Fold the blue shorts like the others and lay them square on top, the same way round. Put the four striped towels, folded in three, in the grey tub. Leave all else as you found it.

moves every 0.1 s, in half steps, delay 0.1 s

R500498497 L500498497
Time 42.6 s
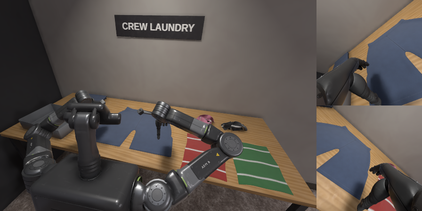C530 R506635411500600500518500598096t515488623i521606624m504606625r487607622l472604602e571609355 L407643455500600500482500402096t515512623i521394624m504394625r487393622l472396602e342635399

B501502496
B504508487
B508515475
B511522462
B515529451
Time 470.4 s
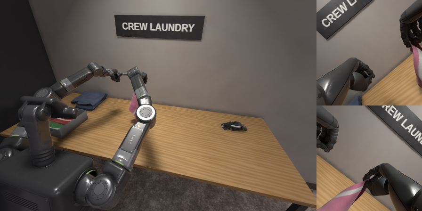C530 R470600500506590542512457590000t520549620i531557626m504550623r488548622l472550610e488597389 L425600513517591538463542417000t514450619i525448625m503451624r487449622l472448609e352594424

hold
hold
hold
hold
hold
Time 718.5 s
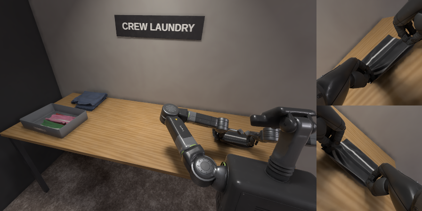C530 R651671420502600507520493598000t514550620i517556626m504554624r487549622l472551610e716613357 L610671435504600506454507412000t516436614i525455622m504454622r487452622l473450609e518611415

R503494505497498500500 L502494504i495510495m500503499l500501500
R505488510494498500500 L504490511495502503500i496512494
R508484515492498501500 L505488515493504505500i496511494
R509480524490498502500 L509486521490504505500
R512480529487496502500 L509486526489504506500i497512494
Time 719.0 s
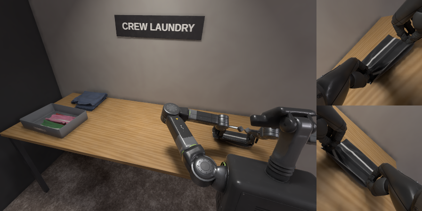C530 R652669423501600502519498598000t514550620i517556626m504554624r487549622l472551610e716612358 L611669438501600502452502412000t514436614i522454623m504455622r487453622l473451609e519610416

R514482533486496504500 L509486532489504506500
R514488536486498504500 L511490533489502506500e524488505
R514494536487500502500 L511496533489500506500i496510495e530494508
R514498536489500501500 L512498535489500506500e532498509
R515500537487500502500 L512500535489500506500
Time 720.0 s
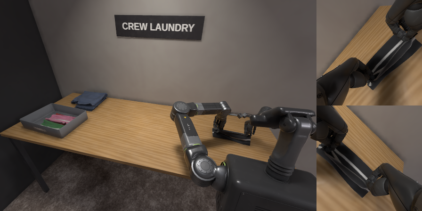C530 R659667442496598479516521596000t514550620i517556626m504554624r487549622l472551610e708613366 L617668454490598481452479415000t515435614i523454623m504455622r487453622l473451609e533609419

R514514533492500501500 L509510529492502506500
R513520530492500501500 L509516529492500506500
R513522527492500501500 L507520525493500505500i498513494
R512522523492500501500 L506520521495500503500
R508518518494502500500 L504516517495500503500
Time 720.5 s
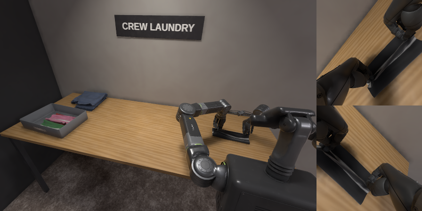C530 R662672450495595471515530594000t514550620i517556626m504554624r487549622l472551610e702616372 L620672461486595474453470417000t514435614i521453624m504455621r487453622l473451609e542613421

R506514511 L501512511i499514493m501502500
R505508507498500499500 L499506507499500502500
hold
R503500500 L497500500
hold
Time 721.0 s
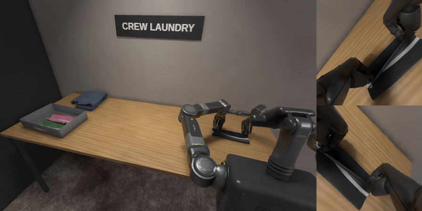C530 R662675452495595468516532593000t514550620i517556626m504554624r487549622l472551610e699618375 L620675464484595472453468418000t514436615i521453624m505457621r487453622l473451609e545615422

hold
R503500497
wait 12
R506502500500502500500 L496500499
R507504504 L494504500
R508506507500502500500 L494506500500498500500
R509508508 L495506503502496501500i499513493
R509506505501502498500t503513494i503483493m501494498r500502500l500501500 L495504503503498500500t504500500i499508496m500497502r500498500l500497500
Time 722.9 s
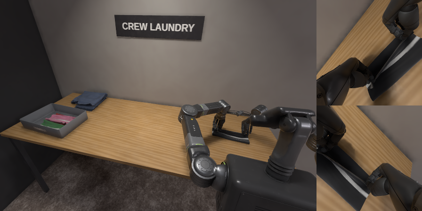C530 R663676453494595468516532593000t514550620i517556626m504554624r487549622l472551610e698619375 L620676464485595471453468418000t514436615i521453624m505457621r487453622l473451609e545616422

R507502504505502497500t502498501i503493497m500499499r500506500l500505500 L496502502504500498500t502514506i500499499m500492503r500495500l499495500
R506500502510502498500t500486504i502502499m500503500r500507500l500507500 L496500502508500497500t501526509i500489502m499485505r500489500l499490501e493496499
R506498500513500498500t500486504r500507500 L496500502512500495500t501527510i500492502m499488505r500494500l500494500
R501498498515500498500t500483504i500506500m500506501r500507500l500507500 L497498500514500493500t502536511i501485503m499483506r500492500l500492500
R498498499517500496500t500492502i500504501m500503501 L500498500514500493500t502541513i500486504m499479509r500498500l501498500
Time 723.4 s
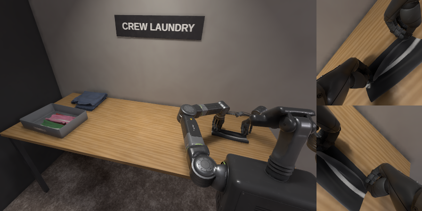C530 R664677455495596473518527595002t515540623i521557625m504557625r487556621l472558610e700620374 L620677465487596477454473416000t514437614i521453622m505458618r487444622l472443610e543615422

R500498500517500496500t500494500i500505500m500505500r500505500l500506500 L502498501515500492500t504549512i501478504m500470509r500493500l500493500
R502498501515500498500t500498500i500502500m500502500e512494489 L502500501515500492500t504553512i499479505m500472510r500499500l500499500
R503498503515500498500t500496500i500504500m500505500r500504500l500505500 L500500503514498491500t506558511i499471504m500464510r500494500l500494500
R502498504515500498500t500498500i500502500m500502500l500503500 L502498504514500491500t507556512i498470506m500469511r500501500l501500500
R503500505517500496500t500496500i500504500m500505500r500504500l501504500 L503500505515500492500t509562510i498462506m501459512r500495500l500495500
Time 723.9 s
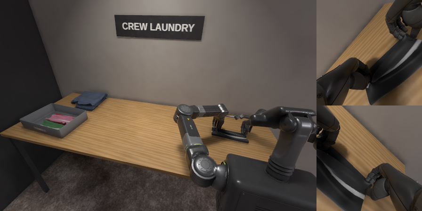C530 R665677456498599488518513597017t515531624i521563625m504563625r487563621l472565610e704618371 L620677466494599489452488413000t514441614i521454620m505457615r487439622l472437609e538615421

R502500507518500497500t500498500i500502500m500502500r500502500l501502500 L502498507515500492500t511559511i498462507m501459514r500500499l500500499
R503500505515500498500t500496500i500504500m500504500r500504500l500504500 L502498507514500493500t513565509i497454506m502454512r500494500l500494500
R503498505513500498500t500498500i500502500m500502500r500502500l500502500 L500498506512500495500t513560511i497458508m501456514r500501500l500501500
R502498504510500498500t500497500i500503500m500503500r500503500l500502500 L502500504510500495500t515564509i496451506m502449513r500495500l500495500
R500498503508500499500 L502498501507500495500t517564508i495447505m502450513r500496500l500496500
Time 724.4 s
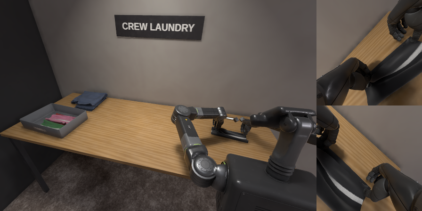C530 R666677459501600501518498598027t515526624i521568625m504568625r487568621l472571610e706619369 L621677469500600501452502412000t514442614i520454618m505456615r487434622l472432609e535616421

Rm500501500 L500498500t517566507i494447505m502448513e500498500
Lt517563508i494446505m502448513e503494500
Li493444505m502448513
Lt517562508
Lt516562508m501448513
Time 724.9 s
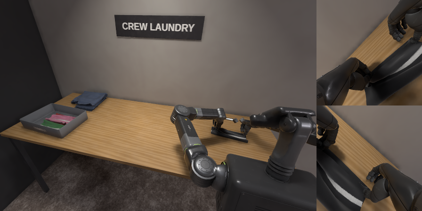C530 R666678460501600505518495598030t515525624i521569625m504570625r487570621l473571610e707620368 L622677470503600504452505412000t514442615i520455618m505455615r487430622l472428609e534615421

Lt515562508
Lt514562508
hold
Lt513561508
Lt512561508
hold
Lt511561508
Lm502448513
Lt510560508
hold
Li494443505
Lt509559508
Lt508559508i495443505
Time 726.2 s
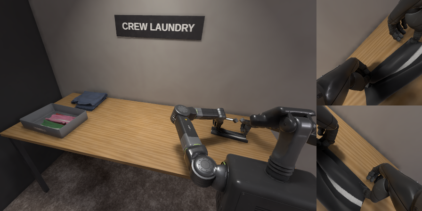C530 R666678460501600505518495598030t515525624i521569625m504570625r487570621l473571610e707620368 L622677470503600504452505412000t514444615i520456619m505455615r487430622l472428609e534615421

Lt505559508
Lt506559508
Lt502558508
R502498501t500499500i500501500m500501500r500501500l500502500 Lt500554509i497448507m501453515r500505500l500505500
R505498510 L500494497t501558507i496443505m502449513r500499500l500499500
R507498519t500497500i500502500m500502500r500502500l500503500 L500492497t500554509i497448507m501455514r500504500l500504500
R509496524 L501490498t498558507i497447506m502448513r500497500l500497500
R507490525t501497500i500503500m500503500r500503500l500503500 L498490499t496553509i497448507m501455514r500503500l500503500
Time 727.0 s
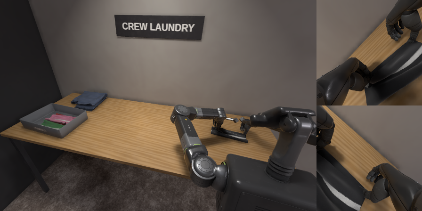C530 R667678463501600505518495598033t514523624i521571625m504571625r487572622l473574610e706620369 L622677470502600504452505412000t514444615i520456619m505455615r487433622l472431609e534615421

R507482522 L498490499t501559508i497444506m502448513r500496500l500496500
R507478517 L500492497t497562507i496438504m503442512r500492500l500492500
R503484508 Lt500569504i496432501m503436509r500485500l501488500
Lt498570504i496431501m504431507r500484500l501486500
Lt498571504i495430501l501491500
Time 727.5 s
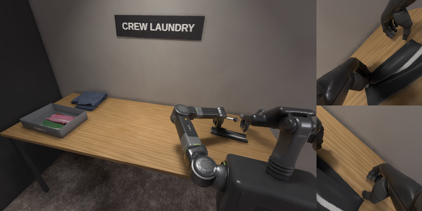C530 R669674467501600505518495598038t515521624i521573625m504574625r487574622l473576610e703620372 L622675470502600504452505412000t514445614i520457618m505455616r487421622l472420610e534614421

Lt498569505i495430501
Lt500574504m504431507l500497499
Lt498571504
Lt499571504m504430506
Lt499572504
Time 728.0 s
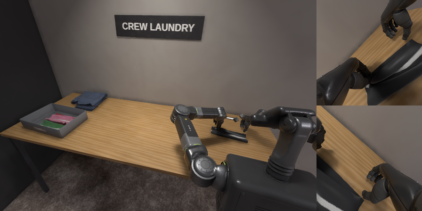C530 R669675467501600505518495598038t515521624i521573625m504574625r487574622l473576610e703620372 L622675470503600504452505412000t514444615i520456620m505455617r487413622l473411609e534615421

Li496431500m503430506
Lt499573504
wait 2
Lt499572504m503431506
Li496432499
Lt499570504
Lt499551508
Lt500547508
Lt499545508i497432500m504431506
Lt499543509i497431500
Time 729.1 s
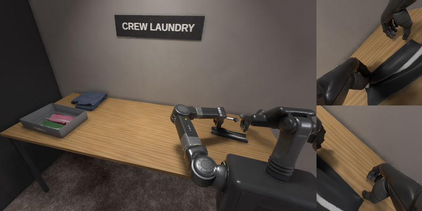C530 R669675467501600505518495598038t515521624i521573625m504574625r487574622l473576610e703620372 L622675470503600504452505412000t514444616i520456620m505455617r487413622l473411609e534615421

Lt500543509m504431507
Lt500541509
Lm504431508
Lt501542510
Lm504430508
Lm504431508
Lm504430508
Lm504431508
Lm504430508
Lm504431508
Lm504430508
Lm504431508
Lm504430508
Lm504431508
Lm504430508
Lm504431508
Lm504430508
Lm503431508
Lm503430508
Lm503431508
Lm503430508
Lm503431508
Lt501526509i499449508m502448515r500520500l501521500
Lt501532509i498445506m502444513r500513500l500516500
Lt500536509i498439504m502438511r501506499l500506500
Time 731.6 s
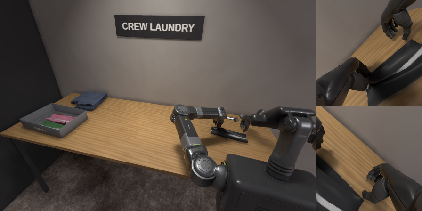C530 R669675467501600505518495598038t515521624i521573625m504574625r487574622l473576610e703620372 L622675470503600504452505412000t513444616i520456619m505455615r487423622l473423610e534615421

Lt500538509i498433501m503433508r501491499l499489500
Lt499547509i497426498m503426506r500487500l500484500
Li496424497m503427506r500484500l500484498
Lt498556509i496419495m503422504r500483500l500486496
Lt501558510i496412490m504417503r500482500l500490496
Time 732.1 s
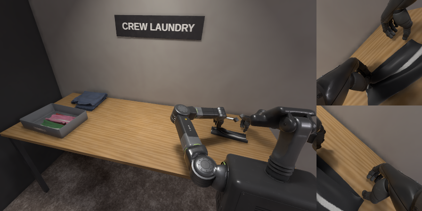C530 R669675467501600505518495598038t515521624i521573625m504574625r487574622l473576610e703620372 L622675470503600504452505412000t513445615i520457619m505456615r488411622l472408608e534615421

Lt498560509i495416492m504412501r500489500l500492496
Lt501561508i495415491m504413500r500493500l500492496
Lt499560508r500496500
Lt498564507m505413499
Lt502559509
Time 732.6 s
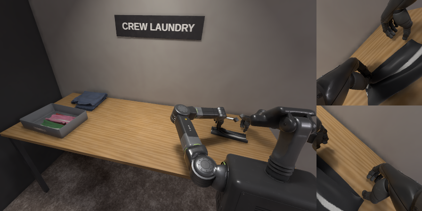C530 R669675467501600505518495598038t515521624i521573625m504574625r487574622l473576610e703620372 L622675470503600504452505412000t513445617i520456621m505455616r487394622l472396602e534615421

Lt498564507m505413499
Lt501564507
Lt498564506m505409496
Lt501565506m505413499
Lt499564506m506411498
Lt501565506m506408496
Lt499564506m506412499
Lt501565506i494417489m506414499
Lt499564506m506413498
Lt501565506m506409496
Lt499564506i494417490m506413499
Lt503575502m507411497
Lt501585497m507408496
Lt503577502m507412499
Lt504587496m507414498
Lt502594491m507409496
Lt506594490m507413498
Lt508596489m507408496
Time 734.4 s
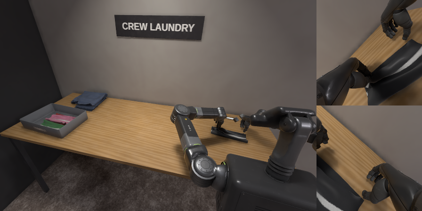C530 R669675467501600505518495598038t515521624i521573625m504574625r487574622l473576610e703620372 L622675470503600504452505412000t513444619i520455621m505455617r487393622l472395602e534615421

Lt511596489i493417489m507412498
Lt513597488m507413497
Lt515596489m507416500
Lt518596488m507410497
Lt518597487m507413499
Lt521596488m506413498
Lt520597487m507409496
Lt523597485m506413498
Lt524596487m506408496
Lm506411498
Li492417489m506412498
Lt524596486m506415500
Lm506410497
Lm506413500
Lt524597485m506413498
Lm506409496
Lm506412499
Lt511580498m506408496
Lt503569503i491417489m505412498
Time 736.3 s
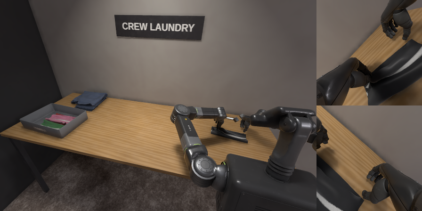C530 R669675467501600505518495598038t515521624i521573625m504574625r487574622l473576610e703620372 L622675470503600504452505412000t512444620i520455621m505455617r487393622l472395602e534615421

Lt502573502
Lt503584496
Lt504589494
Lt505592492m505415500
Lt508594490m505410497
Lt510594489m505415499
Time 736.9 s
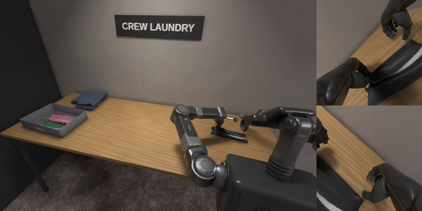C530 R669675467501600505518495598038t515521624i521573625m504574625r487574622l473576610e703620372 L622675470503600504452505412000t512445619i519455622m505455617r487393622l472395602e534615421

Lt515595489m505412498
Lt518596487i492416488m505411498
Lt520593489m506408496
Lt522593488m506412498
Lt524593488m506408496
Li493417489m506413498
Lt509573501m506413499
Lt504565504m506409497
Lt503562505m506413499
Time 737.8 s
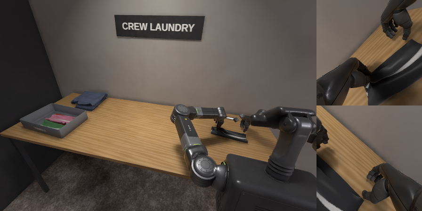C530 R669675467501600505518495598038t515521624i521573625m504574625r487574622l473576610e703620372 L622675470503600504452505412000t512444620i520455621m505455617r487393622l472395602e534615421

Lt500566504m506413498
Lt499565504m506413499
Lt500574501m506410497
Lt502585496m506413499
Lt504591492i492417489m506413498
Lt509595489m506413499
Lm506409497
Lt511595488m506414499
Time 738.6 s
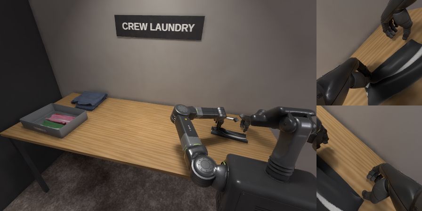C530 R669675467501600505518495598038t515521624i521573625m504574625r487574622l473576610e703620372 L622675470503600504452505412000t512445619i520455621m505455617r487393622l472395602e534615421

Lt505579499m506410497
Lt501568503m505415500
Lt502565504m506410497
Lt499563505m505413499
Lt498568503m506410496
Lt504580499m505414499
Lt502588494m505410497
Lt507593491m505415500
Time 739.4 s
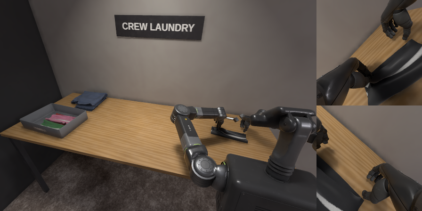C530 R669675467501600505518495598038t515521624i521573625m504574625r487574622l473576610e703620372 L622675470503600504452505412000t512445619i520455621m505455617r487393622l472395602e534615421

Lt507595489m505412497
Lt509595488m505411498
Lt513596488m506408496
Lt510583497m505412498
Lt502570503
Lt503566504m505415500
Lt500564505m506410497
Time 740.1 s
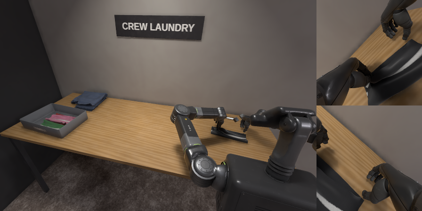C530 R669675467501600505518495598038t515521624i521573625m504574625r487574622l473576610e703620372 L622675470503600504452505412000t512444619i520454621m505455617r487393622l472395602e534615421

Lt499567504m506413499
Lt503578500i493417490m506413498
Lt505588495m506409496
Lt505594490m506412498
Lt501572502i493416489m506408496
Lt499559505i501448505m499444509
Lt499561505i500445504m499455509r500502500
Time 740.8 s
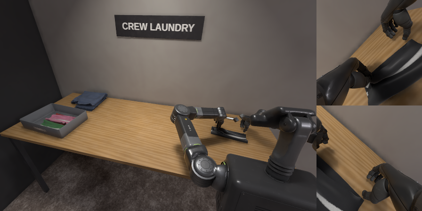C530 R669675467501600505518495598038t515521624i521573625m504574625r487574622l473576610e703620372 L622675470503600504452505412000t512445619i520455622m505455617r487393622l472395602e534615421

Lt499560506m499478503r500525500l501510505
Lt500558507i498447504m500499481r501556483l504540505
Li498456498m501503464r502559458l507562484
Lt502528495i495486496m501514464r502537446l506552457
Li498492498m501504482r501512466l503524455
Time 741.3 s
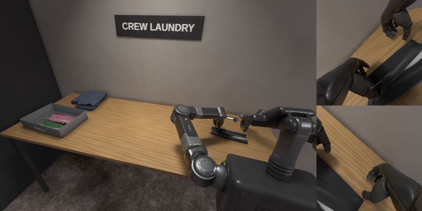C530 R669675467501600505518495598038t515521624i521573625m504574625r487574622l473576610e703620372 L622675470503600504452505412058t512501626i519400625m505455589r489456593l477450598e534615421

Li497497499m501502493r501502488l500503476
Lm501500495r501500498l500500494
Li499500500r500500498l501500498
Lr500499496l500499496
Lm500500499r500500498l500499497
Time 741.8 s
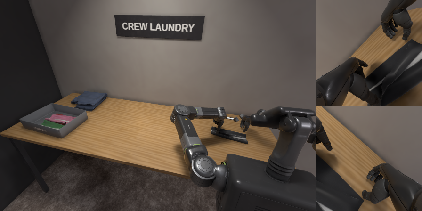C530 R669675467501600505518495598038t515521624i521573625m504574625r487574622l473576610e703620372 L622675470503600504452505412072t515512623i515395624m507456575r490460569l479462562e534615421

Lr500500498
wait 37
L498496499t500498501i500502501
R500492497 L498490499t500499500i500501500
R500484494 L497482497500498500500t500497501i500502501
R498476490 L497474497
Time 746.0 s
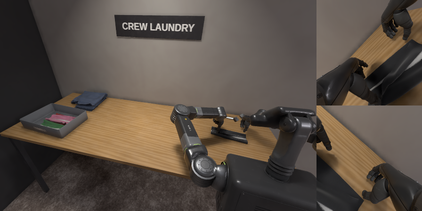C530 R669674467501600505518495598038t515521624i521573625m504574625r487574622l473576610e703619372 L622674470503600504452505412070t515511623i515396624m507457574r490460566l479461560e534614421

R496472486 L495470496500496500500t500496501i500504501
R496474483 L494474495
R495480482 L492482493500496500500t500496501i500504501
R495488482 L492490493t500496501i500504501
R493490481 L492492493500498500500t500489502i500511502m500500498r500500498l500500498
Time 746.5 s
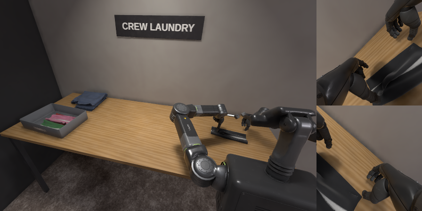C530 R668669464501600505518495598038t515521624i521573625m504574625r487574622l473576610e705616370 L620669469502600504455505411063t515506625i515401625m507457574r490460566l479461560e533612420

R494490479 L492492493500498500500t500496500i500504500m499500500r500499500l501500500
R494490479 L492492493500496500500i500501499r500500501
R493492481501502498500 L494494492t500502499i500499499m500500501r500500501l500500501
R493494481 L494496492500496500500t500497499i500502499
R491494479 L494496492t500497500i500504500
